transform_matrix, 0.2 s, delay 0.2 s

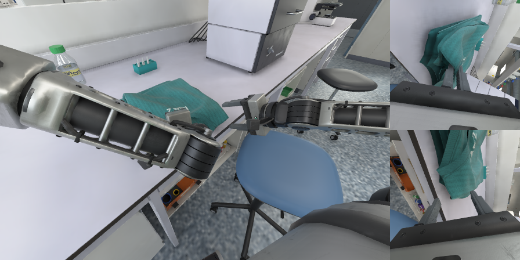R 432 -304 62, 80 32 -50, 45 21 86, 72. L 423 -108 93, 86 -7 -50, 50 -2 87, 9. Base. Head -24 45. Camera 115 -33 389, 65 -29 -70, -41 -91 0
right matrix: -0.388 0.455 0.802 0.432 0.922 0.214 0.324 -0.304 -0.025 0.865 -0.502 0.062; gripper: 0.072
left matrix: 0.071 0.497 0.865 0.423 0.997 -0.017 -0.072 -0.108 -0.021 0.867 -0.497 0.093; gripper: 0.009
base: 0.000 0.000 0.000
head: -0.419 0.780

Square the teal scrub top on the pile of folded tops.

right matrix: -0.357 0.458 0.814 0.444 0.934 0.200 0.297 -0.291 -0.027 0.866 -0.499 0.059; gripper: 0.067
left matrix: 0.072 0.488 0.870 0.421 0.997 -0.013 -0.075 -0.108 -0.025 0.873 -0.487 0.095; gripper: 0.016
